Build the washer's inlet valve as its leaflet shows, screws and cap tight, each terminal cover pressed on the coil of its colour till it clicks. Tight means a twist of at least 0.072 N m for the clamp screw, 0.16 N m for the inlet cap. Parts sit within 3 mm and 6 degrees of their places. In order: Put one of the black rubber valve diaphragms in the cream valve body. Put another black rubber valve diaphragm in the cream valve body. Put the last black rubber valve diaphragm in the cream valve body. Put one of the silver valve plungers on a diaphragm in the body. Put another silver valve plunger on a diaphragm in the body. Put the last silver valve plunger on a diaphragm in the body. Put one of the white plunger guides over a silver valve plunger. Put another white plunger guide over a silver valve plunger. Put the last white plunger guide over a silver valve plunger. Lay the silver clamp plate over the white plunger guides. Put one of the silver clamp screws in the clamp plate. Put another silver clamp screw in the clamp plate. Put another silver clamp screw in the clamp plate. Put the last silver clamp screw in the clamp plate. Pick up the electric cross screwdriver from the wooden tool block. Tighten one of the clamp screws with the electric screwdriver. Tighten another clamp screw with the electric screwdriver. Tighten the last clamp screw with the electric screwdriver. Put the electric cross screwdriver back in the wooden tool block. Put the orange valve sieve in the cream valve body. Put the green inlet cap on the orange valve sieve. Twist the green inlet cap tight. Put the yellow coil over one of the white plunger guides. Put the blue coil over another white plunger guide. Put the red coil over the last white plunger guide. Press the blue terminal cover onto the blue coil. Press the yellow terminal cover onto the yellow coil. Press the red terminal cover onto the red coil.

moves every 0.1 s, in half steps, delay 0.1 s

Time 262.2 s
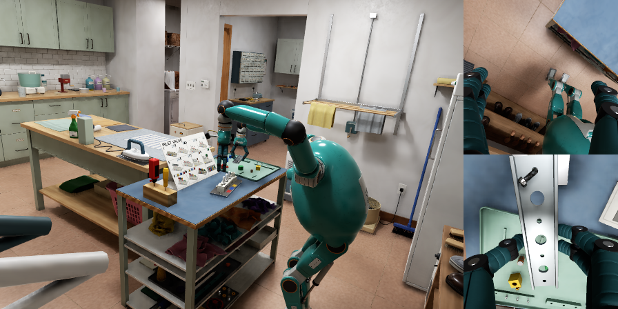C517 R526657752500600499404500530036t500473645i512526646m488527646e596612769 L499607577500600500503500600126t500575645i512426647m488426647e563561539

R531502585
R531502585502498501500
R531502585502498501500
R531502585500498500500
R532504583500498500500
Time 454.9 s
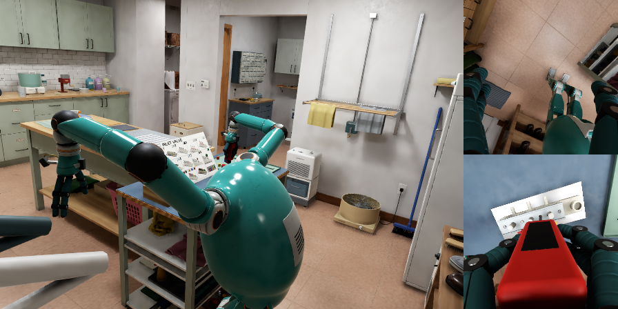C517 R507638704493600506557499582035t500474645i512526646m488527646e569588653 L391607467500600500503500600126t500575645i512426647m488426647e454561429

hold
hold
R500506500
R500496500
R499486502
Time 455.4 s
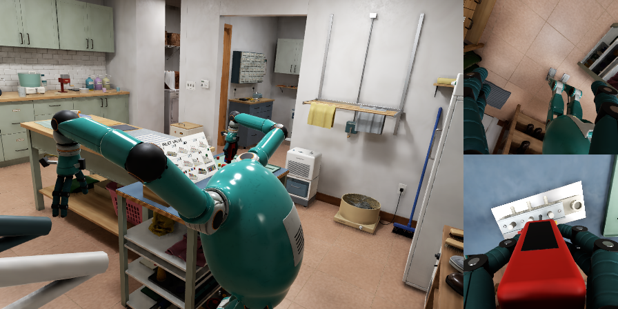C517 R507638704494600505557499582036t500474645i512526646m488527647e569588653 L391607467500600500503500600126t500575645i512426647m488426647e454561429

R500478500
R501482498
hold
hold
hold
hold
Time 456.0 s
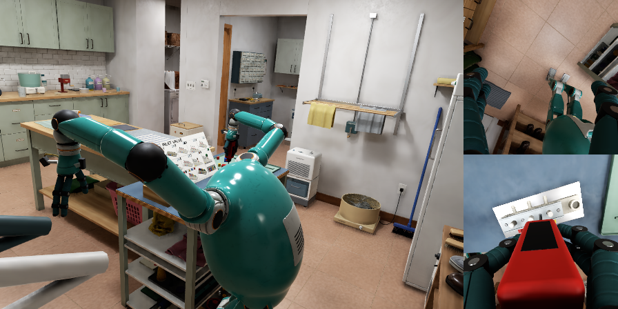C517 R507635704494600505557499582036t500474645i512526646m488527647e568588654 L390607467500600500503500600126t500575645i512426647m488426647e454561429

R499502497
R497508497500500496500
R499510497
R498510499
hold
R501500498
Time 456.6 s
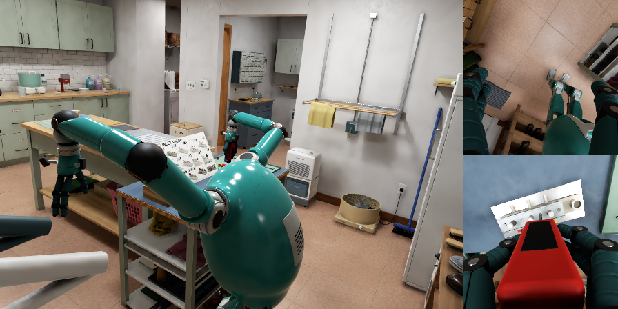C517 R507637703496600505556498583036t500474645i512526646m488527647e568588654 L390607467500600500503500600126t500575645i512426647m488426647e454561429

hold
hold
R500502500
R500504500
R500506500
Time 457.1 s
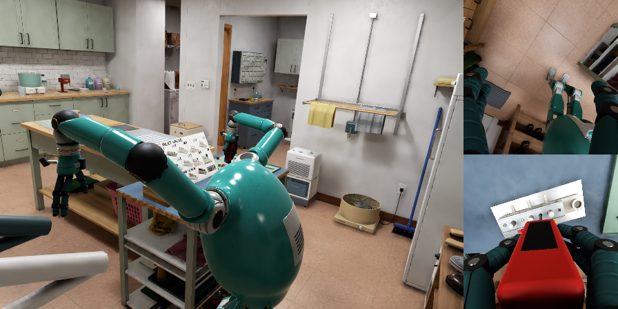C517 R507638703496600505557498582036t500474645i512526646m488527647e568588654 L390607467500600500503500600126t500575645i512426647m488426647e454561429

R500506500
R500508500
R500512500
hold
hold
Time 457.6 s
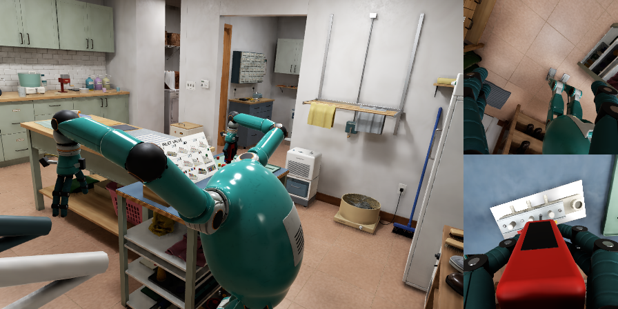C517 R507638703495600505557498582036t500474645i512526646m488527647e568587654 L391607467500600500503500600126t500575645i512426647m488426647e454561429

hold
hold
R502512501
R502512501
R502514501
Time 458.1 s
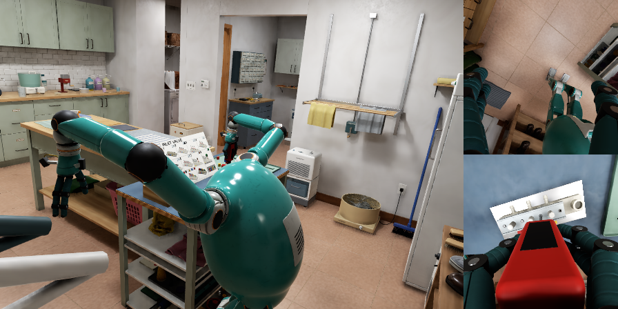C517 R506639703495600505556498583036t500474645i512526646m488527647e568588654 L390607467500600500503500600126t500575645i512426647m488426647e454561429

hold
hold
hold
hold
R504516501i500481494
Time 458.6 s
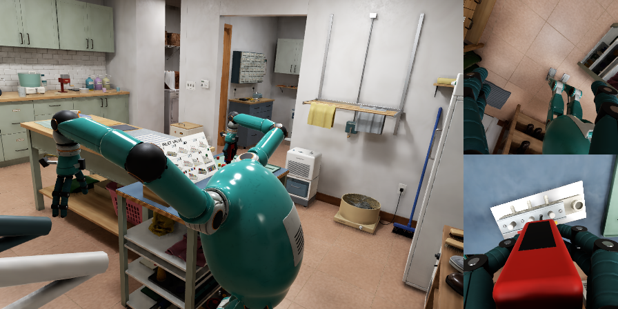C517 R506639703495600505556498583036t500474645i512526646m488527647e568588654 L390607467500600500503500600126t500575645i512426647m488426647e454561429

hold
R506514502
hold
hold
hold
R504502501
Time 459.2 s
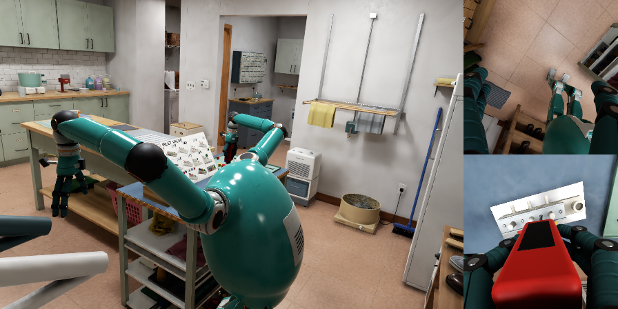C517 R506639703495600505555498584036t500474645i512525646m488528646e568588654 L390607467500600500503500600126t500575645i512426647m488426647e454561429

R504490501
R504476501
R502466501
R502464501
R501470498
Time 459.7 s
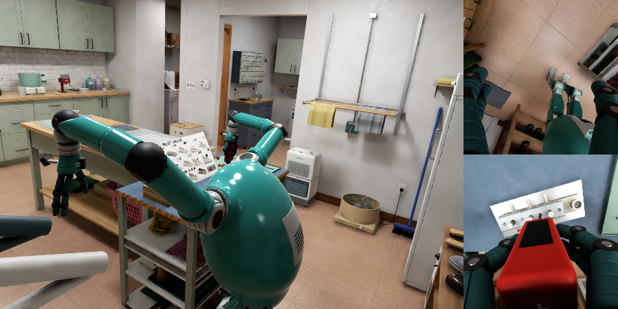C517 R507636704496600505555498583036t500473645i512525646m488527647e567587654 L390607468500600500504500600126t500575645i512426647m488426647e454561429

hold
hold
hold
hold
R501500498
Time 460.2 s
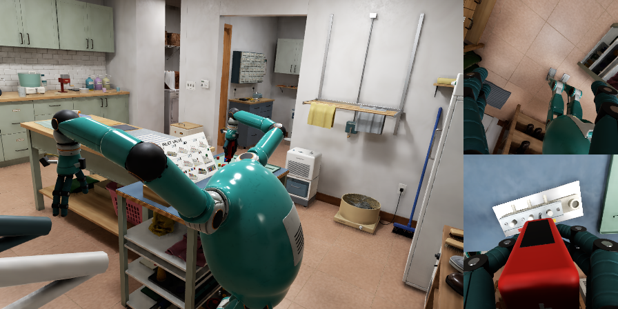C517 R507634704496600505557498582036t500473645i512525646m488527647e567587654 L390607467500600500504500600126t500575645i512426647m488426647e454561429

hold
hold
hold
R501498498
hold
R500486500
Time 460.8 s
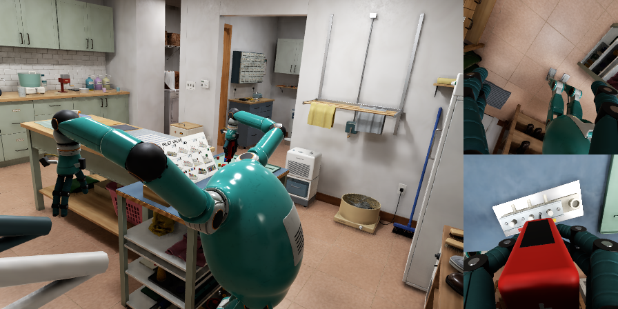C517 R507634703496600505557498582036t500473645i512525646m488527647e567587654 L390607467500600500503500600126t500575645i512426647m488426647e454561429

R502464505
R508458523
R518468546500498500500
R520492553501498498500
R518518546
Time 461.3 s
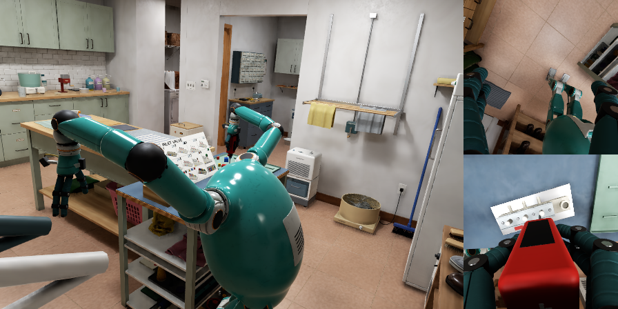C517 R509627710496600505556499583036t500473645i512525646m488527647e564587656 L390607467500600500503500600126t500575645i512426647m488426647e454561429

R510532528
R504534510
R502524501
R502510501
R500500500
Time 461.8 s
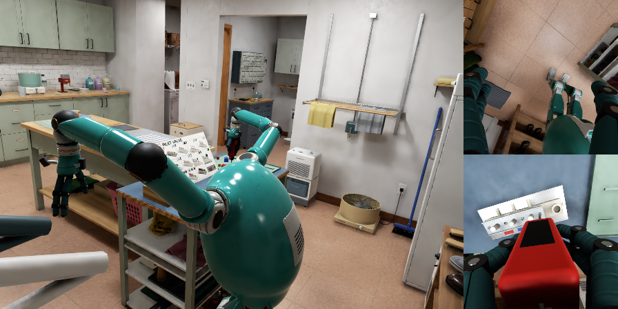C517 R511635715496600505556498583036t500473645i512525646m488527647e563587657 L390607467500600500503500600126t500575645i512426647m488426647e454561429

hold
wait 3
R500496500
hold
R500496500
hold
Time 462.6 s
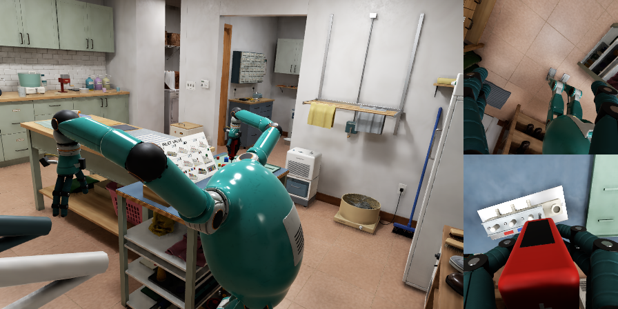C517 R511634715496600505556498583036t500473645i512525646m488527647e563587657 L390607467500600500503500600126t500575645i512426647m488426647e454561429

hold
R501502498
R503504499
R503502499
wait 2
R500502500
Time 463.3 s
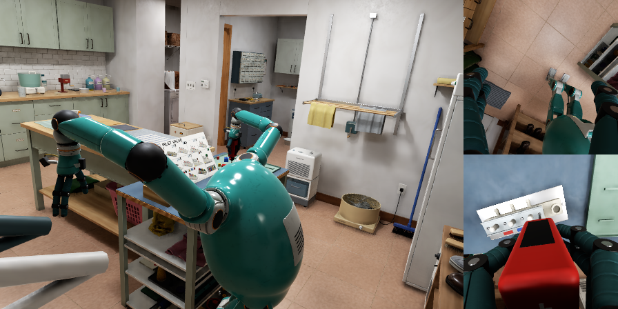C517 R511635715496600505556498583036t500473645i512525646m488527647e563587656 L391607467500600500503500600126t500575645i512426647m488426647e454561429

R500506500
R501508498
R501506498
R500510500
R500512500
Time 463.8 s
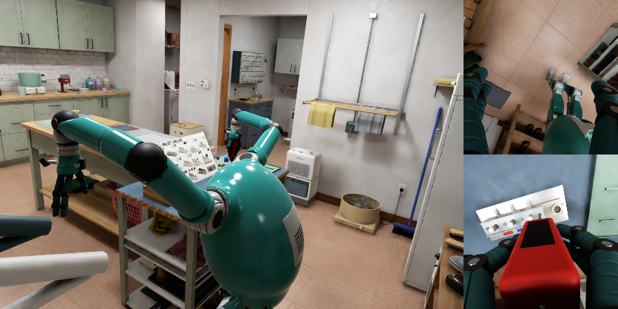C517 R512636715496600505556498583036t500473645i512525646m488527647e563587656 L391607467500600500503500600126t500575645i512426647m488426647e454561429

R500512500
hold
hold
hold
hold
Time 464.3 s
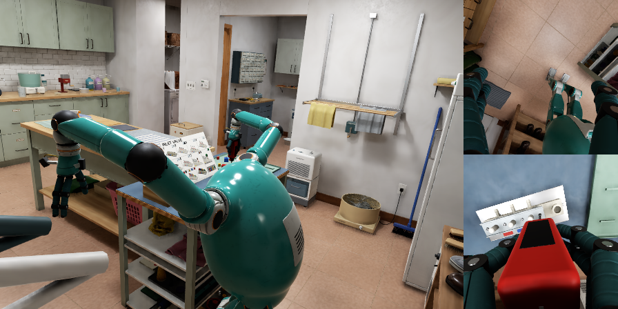C517 R511636715496600506556498583036t500473645i512525646m488527647e563587656 L390607467500600500503500600126t500575645i512426647m488426647e454561429

R501512503
R501514503
hold
hold
hold
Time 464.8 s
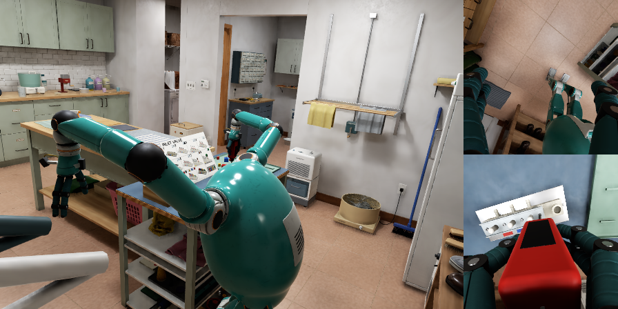C517 R511637715496600505556498583036t500473645i512525646m488527647e563587656 L391607467500600500503500600126t500575645i512426647m488426647e454561429

R499514502
hold
hold
hold
hold
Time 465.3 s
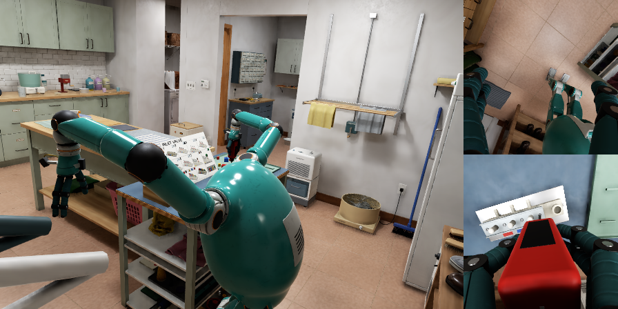C517 R511637715496600506556498583036t500473645i512525646m488527647e563587656 L390607467500600500503500600126t500575645i512426647m488426647e454561429

R501514503
hold
R500514500
hold
R501514503
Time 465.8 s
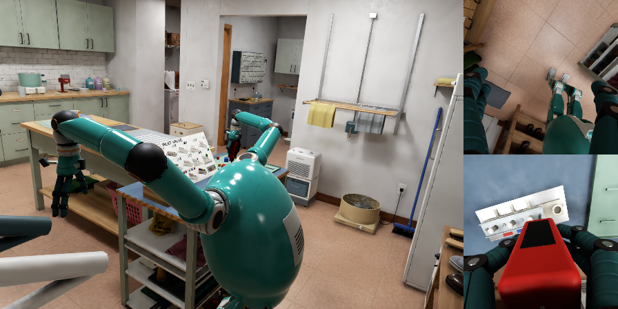C517 R511637715496600505556498583036t500473645i512525646m488527647e563587656 L391607467500600500503500600126t500575645i512426647m488426647e454561429

hold
hold
R499514502
hold
R499514502
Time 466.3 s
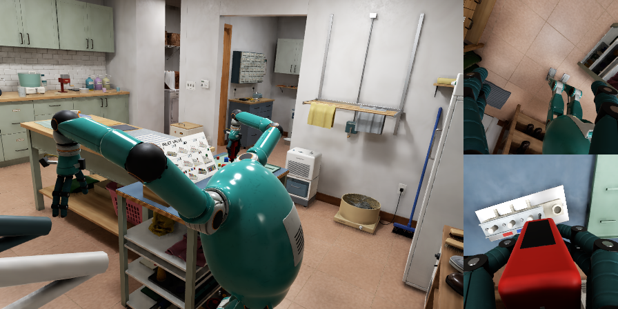C517 R511637715496600505556498583036t500473645i512525646m488527647e563587656 L391607467500600500503500600126t500575645i512426647m488426647e454561429

hold
hold
R501514503
hold
R499514502
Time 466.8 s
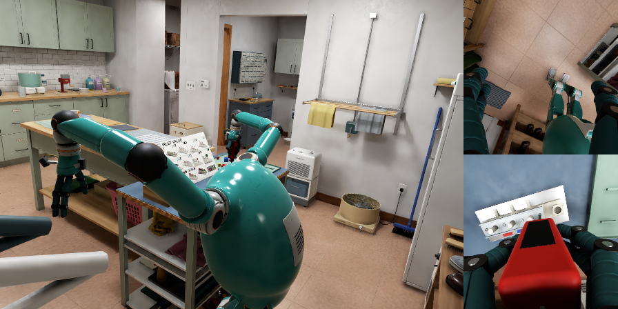C517 R511638715496600505556498583036t500473645i512525646m488527647e563587656 L391607467500600500503500600126t500575645i512426647m488426647e454561429

R499514502
hold
hold
R501514503
hold
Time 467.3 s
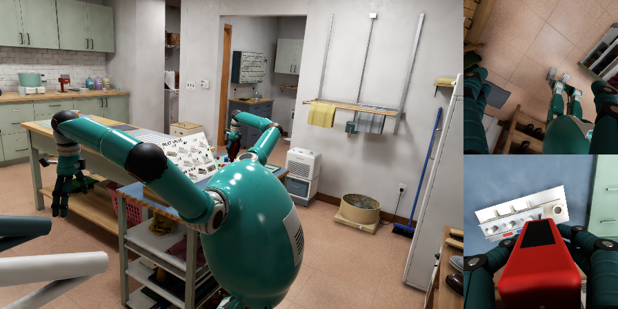C517 R511638715496600505556498583036t500473645i512525646m488527647e563587656 L391607467500600500503500600126t500575645i512426647m488426647e454561429

R503516503
hold
hold
R506502502
R504488501
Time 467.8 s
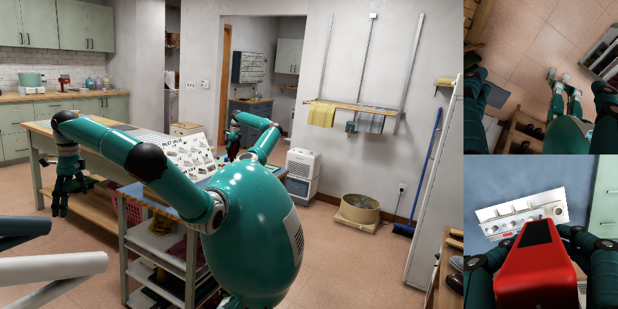C517 R511638715496600506554498584036t500473645i512524645m488528647e563587656 L390607467500600500503500600126t500575645i512426647m488426647e454561429

R503476503
R504466501
R503464499
hold
hold
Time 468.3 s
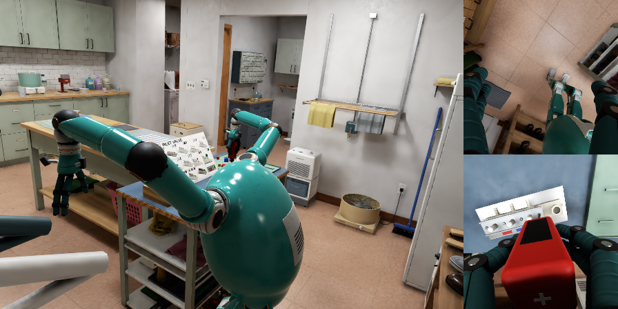C517 R511636716497600504555498584036t500472646i512524646m488527647e563587656 L390607468500600500504500600126t500575645i512426647m488426647e454561429

hold
hold
hold
R500500500
hold
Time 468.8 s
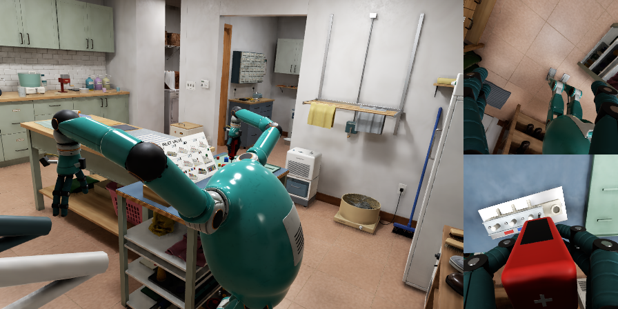C517 R511633715496600505556498583036t500472645i512524646m488527647e563587657 L390607467500600500504500600126t500575645i512426647m488426647e454561429

hold
R500500500
hold
hold
R495468496
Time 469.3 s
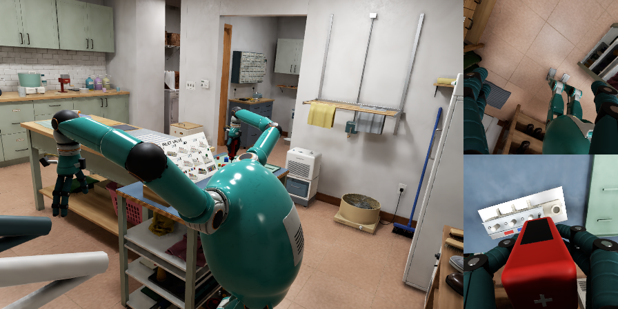C517 R511633715496600505556498583036t500472645i512524646m488527647e562587657 L391607467500600500503500600126t500575645i512426647m488426647e454561429

R485442490
R448450469500502500500
R411474448
R390490435
R385496433500502500500
